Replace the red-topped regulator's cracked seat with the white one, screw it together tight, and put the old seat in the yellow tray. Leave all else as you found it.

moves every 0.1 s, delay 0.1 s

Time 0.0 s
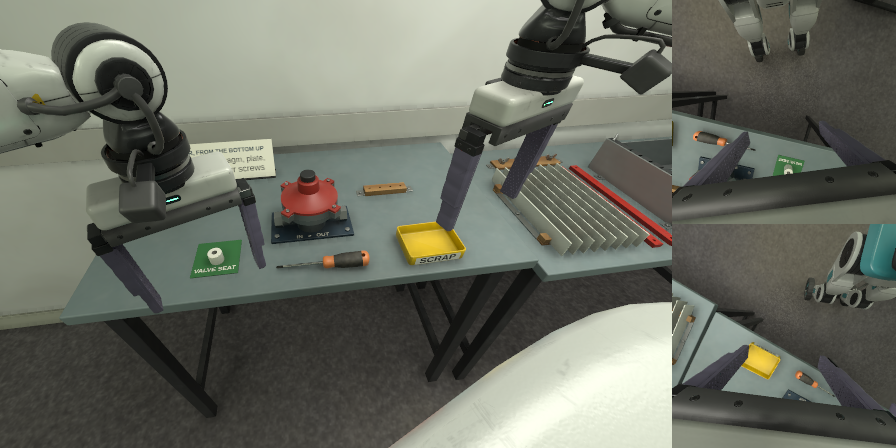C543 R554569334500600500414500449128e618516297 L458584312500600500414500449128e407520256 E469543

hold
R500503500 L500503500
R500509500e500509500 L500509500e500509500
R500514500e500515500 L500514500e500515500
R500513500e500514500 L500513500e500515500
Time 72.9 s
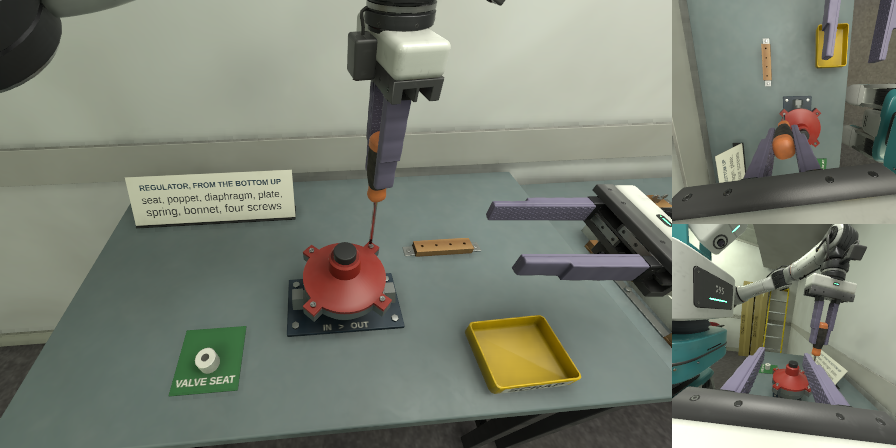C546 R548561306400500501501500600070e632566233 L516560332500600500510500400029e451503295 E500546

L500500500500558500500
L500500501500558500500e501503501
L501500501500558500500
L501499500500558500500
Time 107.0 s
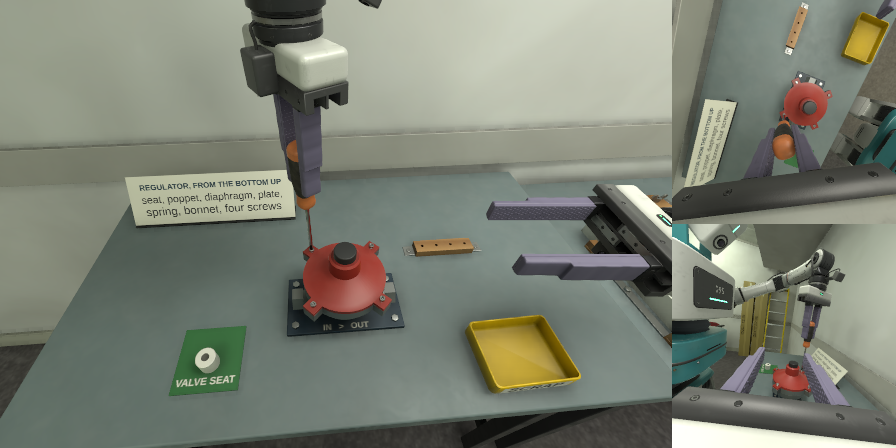C545 R548560306400500501501500600070e632566233 L490561330500600500564500423029e425500293 E500546

L501503500499441500500
L501503499499441500500e505486493
L501503499500441500500
L501503500500441500500
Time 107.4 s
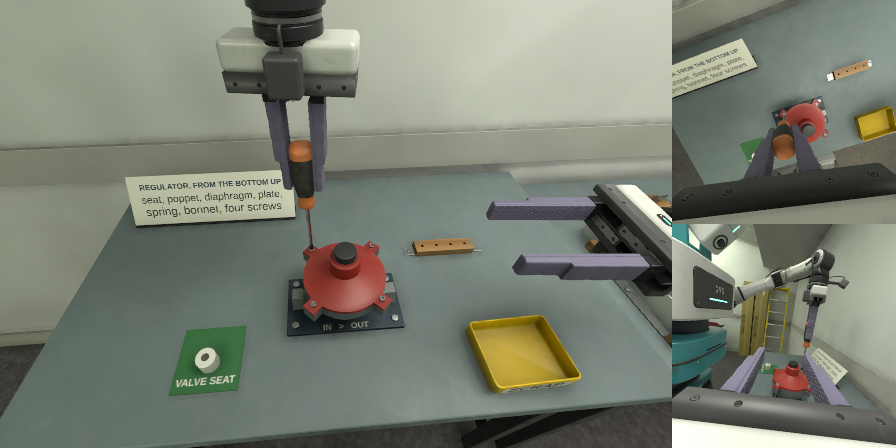C545 R548560306400500501501500600070e632566233 L490561330501600500600499501029e426495290 E500546

L501503500499440500500
L501503501499440500500
L501502500499445500500
L501498500500466500500
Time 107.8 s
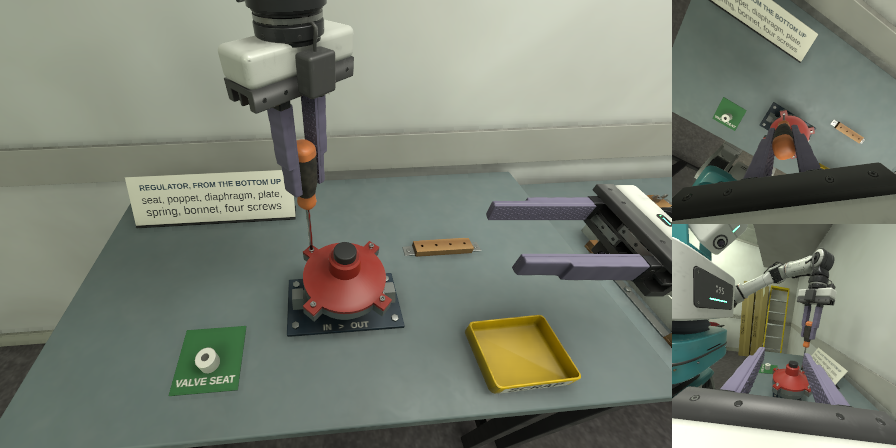C545 R548560306400500501501500600070e632566233 L491561330501600500563500578029e428489287 E500546

L501495500500491500500
L500494500500521500500
L499497499500546500500
L499500500500556500500e495510507
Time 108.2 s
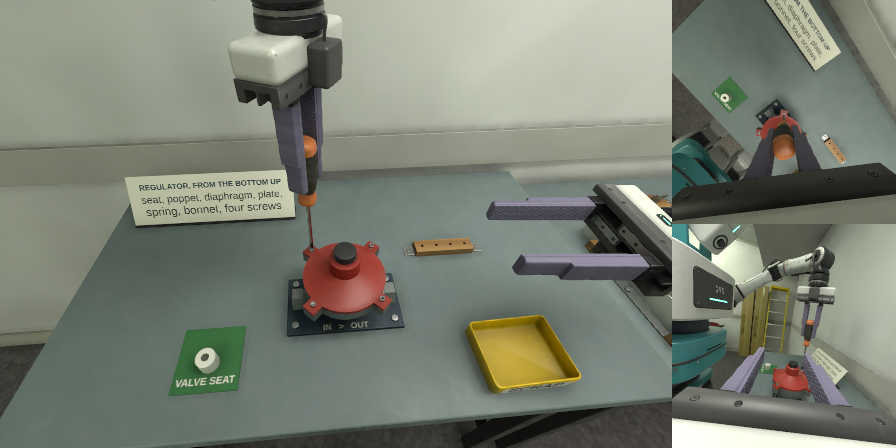C545 R548560306400500501501500600070e632566233 L491560330500600500550500586029e429488286 E500546

L499500500500557500500
L499500500500558500500
L499500500500558500500
L499500501500558500500
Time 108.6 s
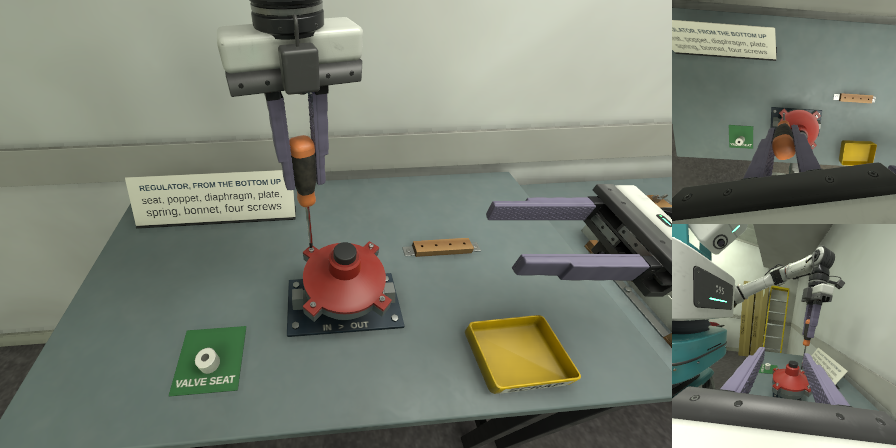C545 R548561306400500501501500600070e632566233 L490560329500600500598500518029e427493290 E500546

L499500500500558500500
L499500500500558500500e498509504
L500500501500558500500
L500500501500558500500
